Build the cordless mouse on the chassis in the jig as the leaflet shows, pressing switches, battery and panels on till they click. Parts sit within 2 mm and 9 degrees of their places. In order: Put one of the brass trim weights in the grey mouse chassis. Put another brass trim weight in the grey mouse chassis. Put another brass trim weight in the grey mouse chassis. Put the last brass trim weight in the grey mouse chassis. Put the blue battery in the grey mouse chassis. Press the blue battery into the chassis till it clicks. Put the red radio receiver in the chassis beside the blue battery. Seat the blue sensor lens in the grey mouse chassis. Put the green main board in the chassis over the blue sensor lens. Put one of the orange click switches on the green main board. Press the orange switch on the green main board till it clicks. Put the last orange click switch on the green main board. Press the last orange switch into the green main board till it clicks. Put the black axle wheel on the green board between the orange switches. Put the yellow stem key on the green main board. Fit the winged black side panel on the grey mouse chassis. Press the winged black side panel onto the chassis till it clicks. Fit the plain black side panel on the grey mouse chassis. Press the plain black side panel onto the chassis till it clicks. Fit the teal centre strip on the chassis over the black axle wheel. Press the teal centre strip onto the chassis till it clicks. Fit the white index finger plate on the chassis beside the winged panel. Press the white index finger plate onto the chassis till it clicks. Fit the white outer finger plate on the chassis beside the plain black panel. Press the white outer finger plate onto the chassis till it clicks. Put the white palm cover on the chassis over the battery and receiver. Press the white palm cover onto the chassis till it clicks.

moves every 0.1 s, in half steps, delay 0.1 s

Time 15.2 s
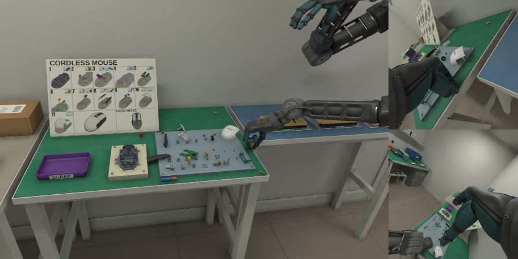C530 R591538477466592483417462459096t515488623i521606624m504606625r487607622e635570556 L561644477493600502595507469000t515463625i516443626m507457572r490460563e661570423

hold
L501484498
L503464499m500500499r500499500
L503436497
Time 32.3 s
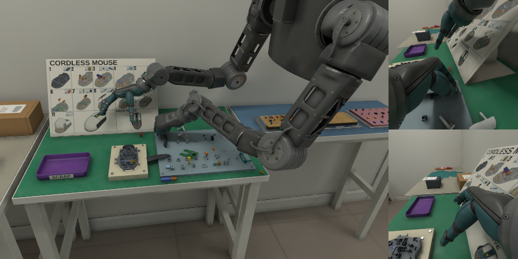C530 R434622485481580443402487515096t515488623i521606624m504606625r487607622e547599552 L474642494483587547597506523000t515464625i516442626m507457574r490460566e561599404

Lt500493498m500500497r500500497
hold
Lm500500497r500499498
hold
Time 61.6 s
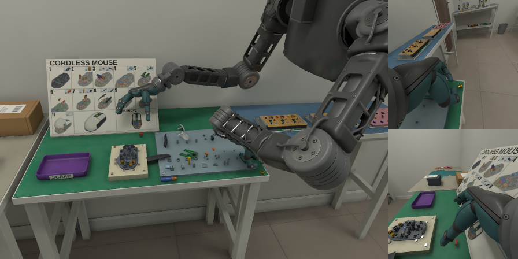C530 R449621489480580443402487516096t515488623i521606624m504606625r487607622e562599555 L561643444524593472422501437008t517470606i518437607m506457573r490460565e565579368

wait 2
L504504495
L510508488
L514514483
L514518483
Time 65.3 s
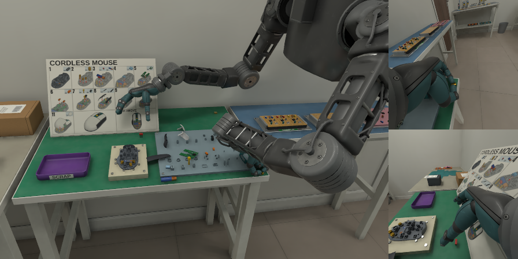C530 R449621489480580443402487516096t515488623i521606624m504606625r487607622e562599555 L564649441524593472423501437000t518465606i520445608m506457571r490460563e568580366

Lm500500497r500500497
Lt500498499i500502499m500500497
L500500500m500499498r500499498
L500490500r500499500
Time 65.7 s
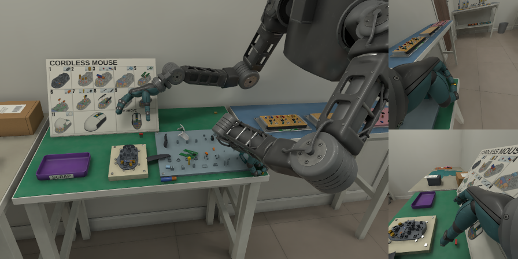C530 R449622489480580443402487516096t515488623i521606624m504606625r487607622e562599555 L564649441524593472423501437000t518465606i519445608m506457567r490460559e568580366

L500478500501498503500m500500501
L491460503507494517500
L480450511516486536500
L459448525522480551500
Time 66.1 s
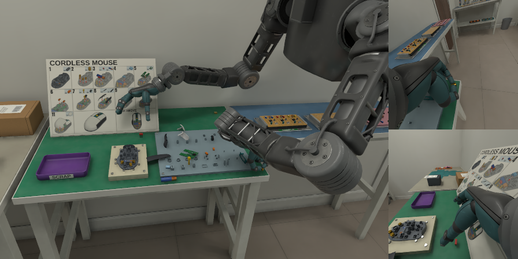C530 R449621489480580443402487516096t515488623i521606624m504606625r487607622e562599555 L562643442518595475424497435000t518465606i519445608m506456568r490459560e568578364

L436456539525478554500
L413466553528480553500
L400476559528480551500
L397486562529482547500
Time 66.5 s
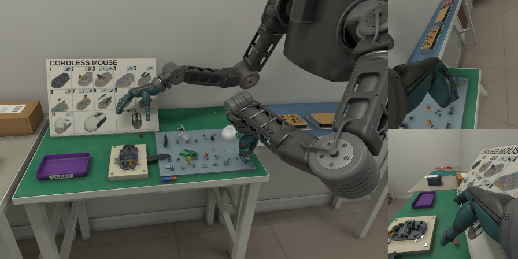C530 R449622489480580443402487516096t515488623i521606624m504606625r487607622e562599555 L550636449488599490437485424000t518465606i519445608m506456568r490459560e572574357

L396494564530482545500r500500501
L394504564532482545500t500497499i500503499
L395512562536482547500t500496499m500500499r500500499
L410524554540484548500i501504498m500499498
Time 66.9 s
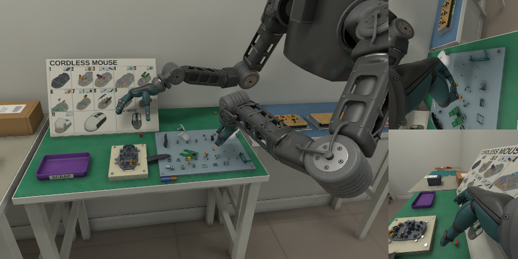C530 R449621489480580443402487516096t515488623i521606624m504606625r487607622e562599555 L524634464454588508455484412000t518465606i519445608m506456568r490459560e572578360

L426534544542484547500r500499498
L451538529536486540500m500499498r500499498
L474536515528490532500
L492524506517494520500t500496498
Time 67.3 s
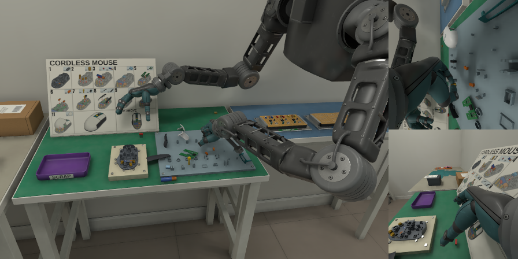C530 R449622489480580443402487516096t515488623i521606624m504606625r487607622e562599555 L511638471431570521467495406000t517465606i519445608m506455566r490458558e579585365

L500514500508498509500
Lt500497499i500503499r500500501
Lm500501502r500501502
hold
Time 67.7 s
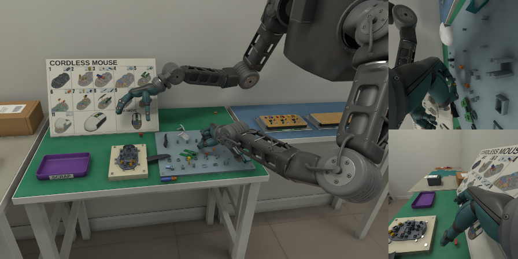C530 R449621489480580443402487516096t515488623i521606624m504606625r487607622e562599555 L509641472425561524469499405000t517465606i519445608m506455565r490458558e583587365

L500502500m500501502
L500506500503500499500r500500501
L500510500
L501510498501500498500
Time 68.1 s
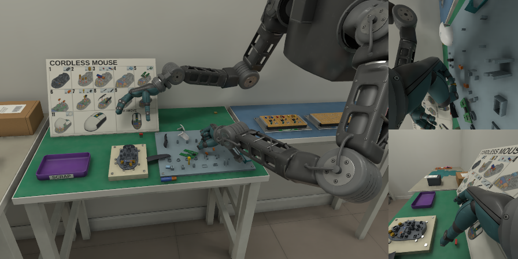C530 R449622489480580443402487516096t515488623i521606624m504606625r487607622e562599555 L509641472425561524469500405000t517465606i519445609m507457567r490458560e582587365

L502510501
L502508501
L500508500
hold
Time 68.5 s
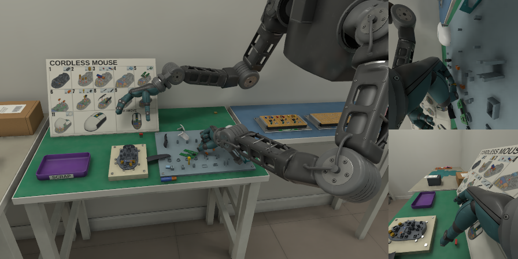C530 R449622489480580443402487516096t515488623i521606624m504606625r487607622e562599555 L510643472425562524469500405000t517465606i519445609m507457567r490458560e582587366

L500502500
hold
hold
Lt501498499m500500501
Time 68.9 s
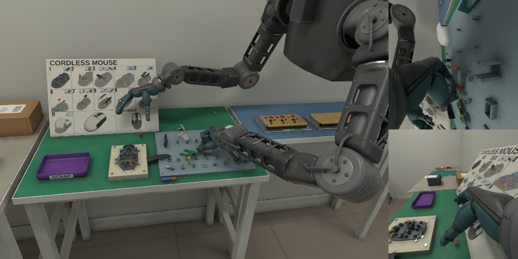C530 R449622489480580443402487516096t515488623i521606624m504606625r487607622e562599555 L510644472425562524469500405000t517465606i519445609m507457567r490458560e582587366

Lt500499499i500501499
Lt500501500i500499500m500500499
Lt500503500i500497500m500500499
Lt500505501i499495500
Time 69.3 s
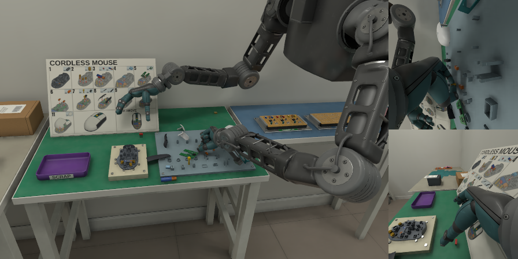C530 R449622489480580443402487516096t515488623i521606624m504606625r487607622e562599555 L510644472425562524469500405000t517465606i519445609m507457567r490458560e582587366

Lt500506500i499492499m500500502r500501502
Lt500502500i499494499m500500505r500501504
Lm500500506r500501505
Lt501498500i500499500m500500505
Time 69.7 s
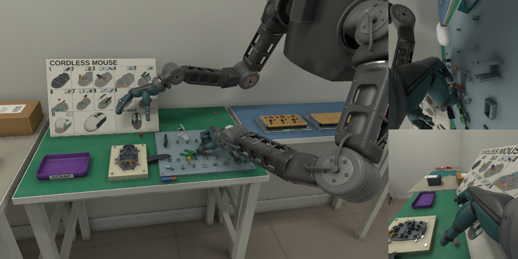C530 R449622489480580443402487516096t515488623i521606624m504606625r487607622e562599555 L510644472425562524469500405008t517470606i518437608m507457570r490459563e582587366

Li500501500r500500502
Lm500500502r500500501
L500492500
L500478500
L498462499
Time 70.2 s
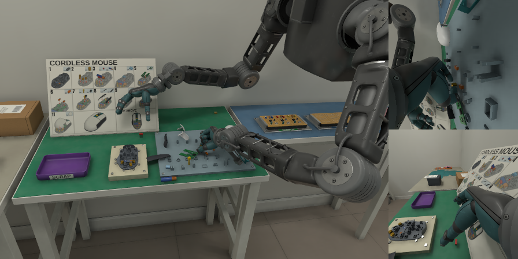C530 R449622489480580443402487516096t515488623i521606624m504606625r487607622e562599555 L510644472425562524469500405007t518469606i518437608m507457574r490460565e582587366

L501454498
L499464497
L500482500
hold
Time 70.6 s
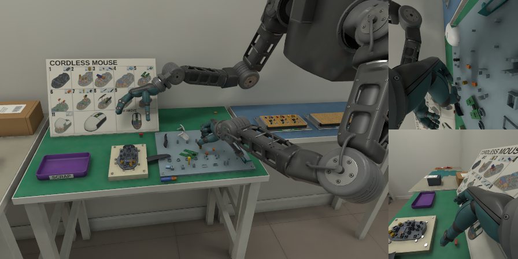C530 R449621489480580443402487516096t515488623i521606624m504606625r487607622e562599555 L510636472425562524469500405006t518469606i518437608m507457574r490460566e582585364

hold
hold
Li500499501
Lt500504506i498493509
Lt500519516i497478517
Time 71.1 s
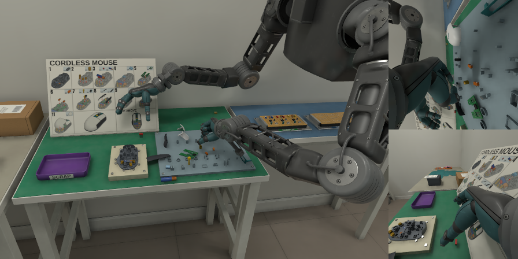C530 R449622489480580443402487516096t515488623i521606624m504606625r487607622e562599555 L510635472425562524469500405006t518469606i518437608m507457574r490460566e582585364

Lt501534518i497464515
Lt498537511i499469507
Lt498526501i501481499
Lt497513497i501492498
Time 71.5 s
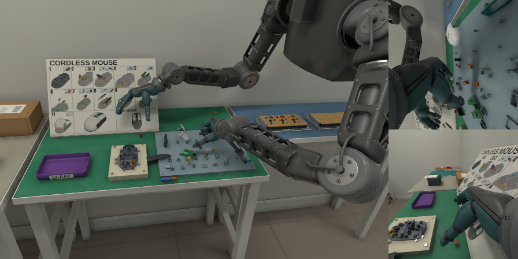C530 R449622489480580443402487516096t515488623i521606624m504606625r487607622e562599555 L510635472425562524469500405045t518493625i514408626m507457574r490460566e582586364

hold
hold
hold
L500498500500498494500t500486502i500508502
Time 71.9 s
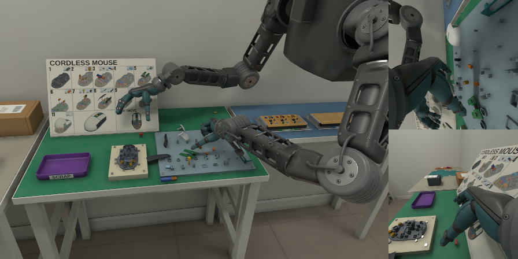C530 R449622489480580443402487516096t515488623i521606624m504606625r487607622e562599555 L510635472425562524469500405071t515512623i515394624m507457574r490460566e582586364

L500496500500496487500t500482502i500511502
L498494499499494483500i500512501
L498496499500494479500t500489500i500512500
L500496500498494479500t500489500i500510500
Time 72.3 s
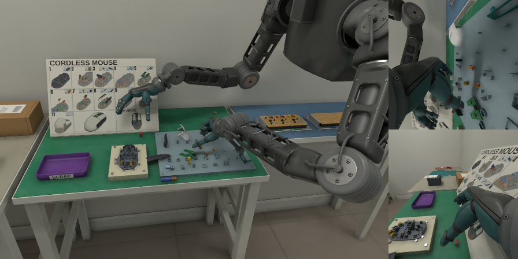C530 R449622489480580443402487516096t515488623i521606624m504606625r487607622e562599555 L510635472430567523472502404050t515497625i515405626m507457574r490460566e581585364

L501496498499494477500t500487500i500511500
L503496499499494477500t500488500i500511500
L503498497498494479500t500490500i500511500
L503498497498494479500t500492500i500512500
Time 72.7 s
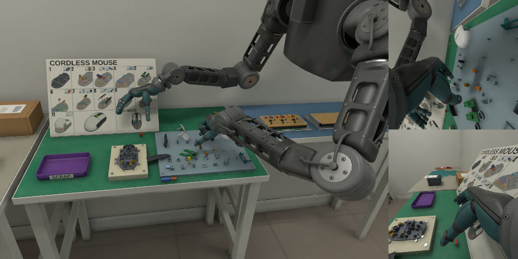C530 R449622489480580443402487516096t515488623i521606624m504606625r487607622e562599555 L510634472439576520476506403033t515485625i515417626m507457574r490460566e578585365

L503498499498492479500t500491500i500512500
L503498499496492478500t500500499i500503499
L503500499496492478500t501494498i501507498m500500498r500500498
L501500498496492478500t500499500i500502500m499500500r500500501
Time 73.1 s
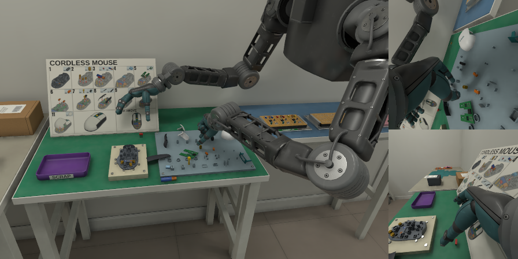C530 R449622489480580443402487516096t515488623i521606624m504606625r487607622e562599555 L511634471450585516481508402016t515475625i515431626m507457574r490460566e576585366

L501502498496492478500t500494499i500507499m500500499r500500499
L500502500496492478500t500495499i500506499m500500497r500500497
L500502500496492480500t500498500i500501500m500499501r500500501
L498502499497494482500i500499500m500500501r500500501
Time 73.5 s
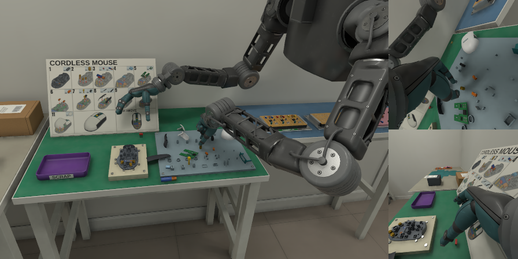C530 R449622489480580443402487516096t515488623i521606624m504606625r487607622e562599555 L512635471465593511489508401008t515470623i516437624m506457573r490460564e573585368

L498500499498496487500i499498501m500500503r500500503
Lt500499500i500502500m500500501r500500501
Lt500500501i500500501
L502502501t500496500i500502500r500500499
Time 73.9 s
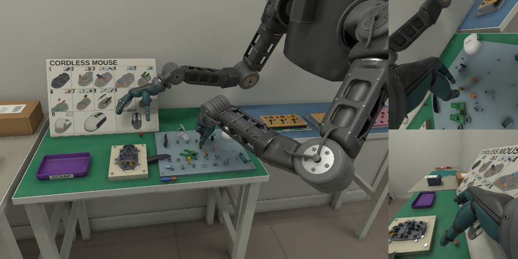C530 R449621489480580443402487516096t515488623i521606624m504606625r487607622e562599555 L512635471474596509493507401009t515470624i515436625m507457574r490460566e571584370

Lt500501500i500499500r500501500
Lr500500501
L500506500r500500501
L499516502
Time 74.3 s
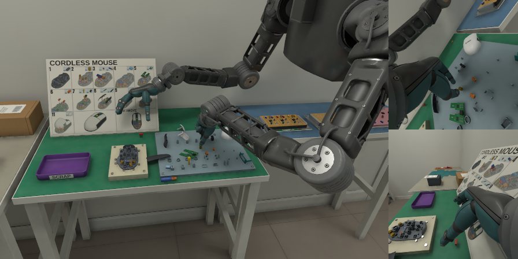C530 R449622489480580443402487516096t515488623i521606624m504606625r487607622e562599555 L512635471474596509493507401008t515470624i516437625m506457574r490460566e571585370

L499524502
L501528503
L502522501
hold
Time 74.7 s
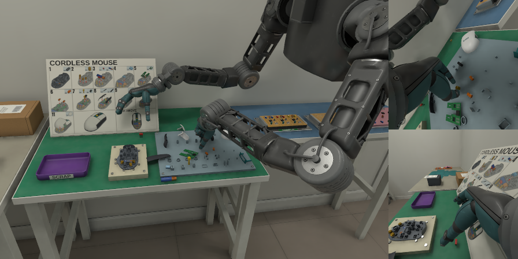C530 R449621489480580443402487516096t515488623i521606624m504606625r487607622e562599555 L512639471474596509493507401009t515471624i516436625m506457574r490460567e572586371

L500502500
hold
hold
Lt500496500i500503500
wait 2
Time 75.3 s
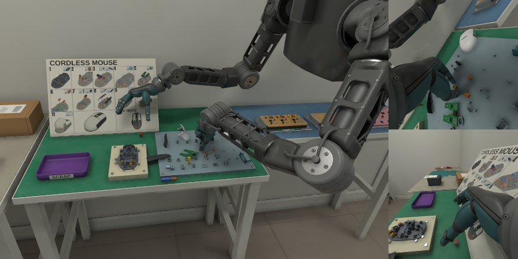C530 R449622489480580443402487516096t515488623i521606624m504606625r487607622e562599555 L513641471474596509493507401009t515471624i516436625m506457574r490460567e572586371

Lt500497500i500503500
Lt500497500i500503500
Lt500497500
Lt499497500i500503500
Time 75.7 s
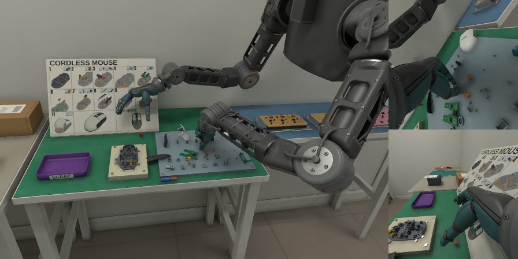C530 R449622489480580443402487516096t515488623i521606624m504606625r487607622e562599555 L513641471474596509493507401002t515466624i516440625m506457574r490460567e572586371

Lt499497500i500503500
Lt500496500i501504500
Lt501497499i501502499m500500499r500500499
Li500503499m500500497r500500497
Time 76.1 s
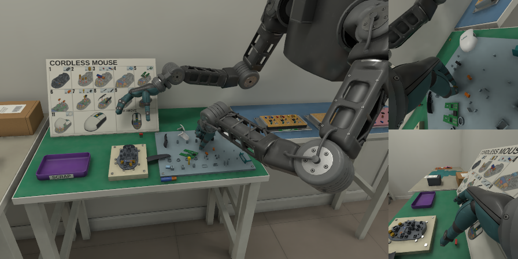C530 R449622489480580443402487516096t515488623i521606624m504606625r487607622e562599555 L512641471474596509493507401000t515464624i516442626m506457574r490460567e572586371

Lt501495499i500505499
Lm500500497r500500497
Lm500500497r500500497
hold
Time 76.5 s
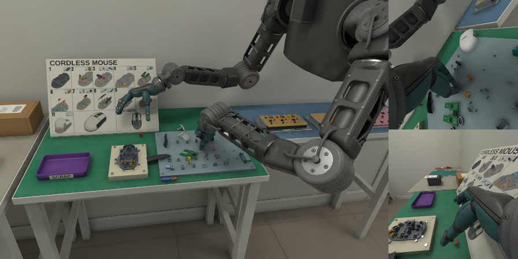C530 R449622489480580443402487516096t515488623i521606624m504606625r487607622e562599555 L513641471474596509493507401000t515463625i516443626m506457571r490460564e572586371

R501498498 L498498499
R503488490505502504500 L498486499
R508476480508504509500 L493470496m500500499r500499499
R512468468514506515500 L469452480
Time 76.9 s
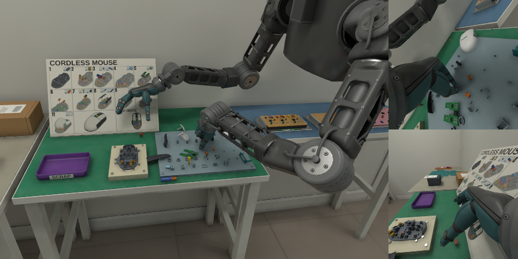C530 R449621488479580444402486516096t515488623i521606624m504606625r487607622e562600554 L512640471474596509493507401000t515463625i516443626m507456569r490460561e572586371

R513466464517508518500 L439444460500502500500
R509468469521508519500 L414452446
R510474476521508519500e511506478 L403468443
R510480480521508521500e504502495 L400482444500502500500
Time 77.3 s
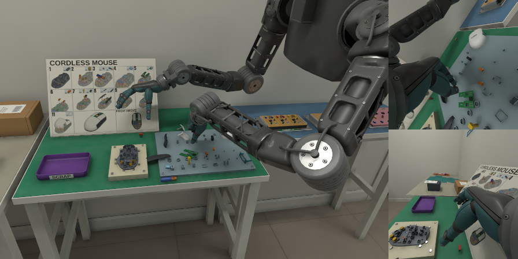C530 R451614482468583454405473519096t515488623i521606624m504606625r487607622e565602546 L502630464473596509492507401000t515463625i516443626m507456568r490459560e567581368

R510480480519508520500e498500499 L400488444
R510476476519508520500e495500494 L399492441
R509470471519508520500e496502484 L397496441
R509472471516508517500e497502482 L396502443
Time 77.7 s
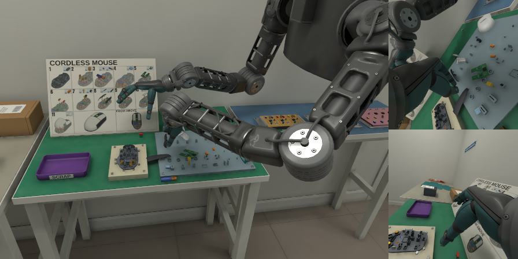C530 R452610479453582468412457519096t515488623i521606624m504606625r487607622e565602545 L482627452474596509491507401000t515463625i516443626m507456568r490459560e559576370

R509476478511506512500e493500487 L398508443500502500500
R504486489e492498498 L398516443
R501494496501500503500 L404524445
L425532458499500502500
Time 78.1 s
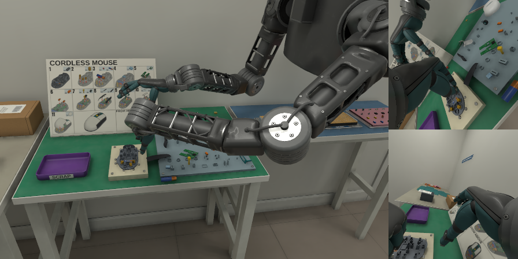C530 R453605474445580477417448519096t515488623i521606624m504606625r487607622e564602542 L461629441474596510490508401000t515463625i516443626m507456568r490459560e548571379

L454536471
L479528485
L494512494498500499500
hold
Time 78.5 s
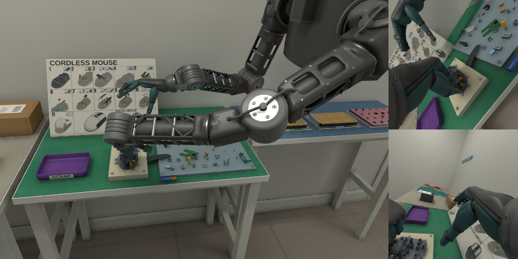C530 R453605474444580477417447518096t515488623i521606624m504606625r487607622e564602542 L450635435473596511490508401000t515463625i516443626m507456568r490459560e541567390

hold
hold
L501502498
L501504496499500496500
hold
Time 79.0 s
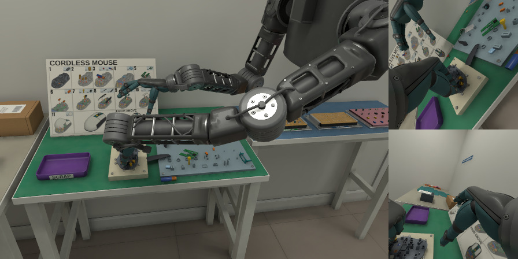C530 R453605474444580477417448518096t515488623i521606624m504606625r487607622e564602542 L450635434474596510490508401000t515463625i516443626m507456568r490459560e540567391

L500500500499500497500
L500500500
L500504500
L500506500
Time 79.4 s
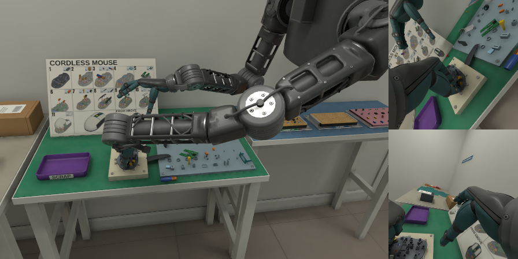C530 R453605474444580477417448518096t515488623i521606624m504606625r487607622e564602542 L450635434476597510490507401000t515463625i516443626m507456568r490459560e540566392

L499506502
L500506500
L500500500
hold
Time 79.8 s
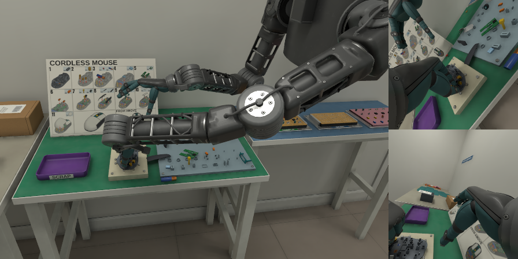C530 R453605474444580477417448518096t515488623i521606624m504606625r487607622e564602542 L450636434476597510490507401000t515463625i516443626m507456568r490459560e539566392

hold
hold
hold
hold
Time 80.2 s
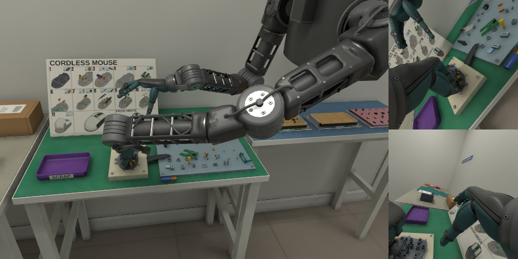C530 R453605474444580477417448518096t515488623i521606624m504606625r487607622e564602542 L450636434476597510490507401000t515463625i516443626m507456568r490459560e539566392

Lt500497499i500503499
Lt500499500i500501500
Lt500501500i500499500
Lt500503500i500497500
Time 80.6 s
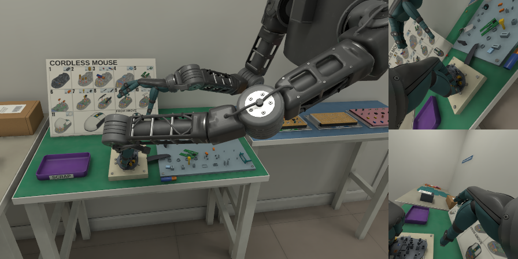C530 R453605474444580477417448518096t515488623i521606624m504606625r487607622e564602542 L450636434476597510490507401000t515463625i516443626m507456568r490459560e539566392

Lt500504500i499496500
hold
Li500498500m500500502r500500502
Lm500501503r500501503
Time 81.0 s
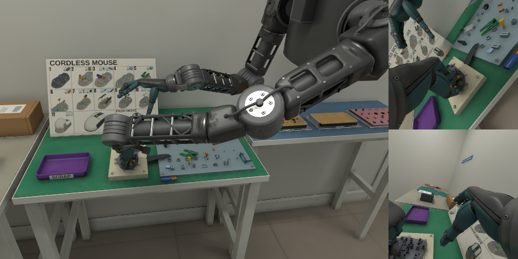C530 R453605474444580477417448518096t515488623i521606624m504606625r487607622e564602542 L450636434476597509490507401004t515467625i515439626m507456568r490459560e539566392

L500498500i500500499m500501503r500501504
L500492500m500500503r500501503
L501484498r500500502
L501472498t500499499m500500502r500500502
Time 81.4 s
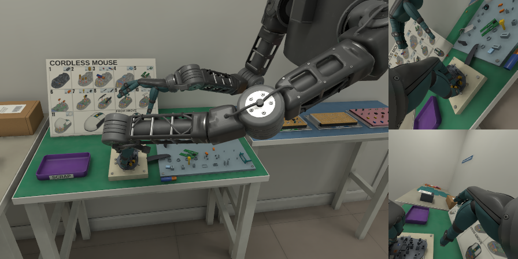C530 R453605474444580477417448518096t515488623i521606624m504606625r487607622e564602542 L450635434476597509490507401004t515467625i516439625m507457572r490460565e540566392

L501466498m500500502
L501474498
hold
hold
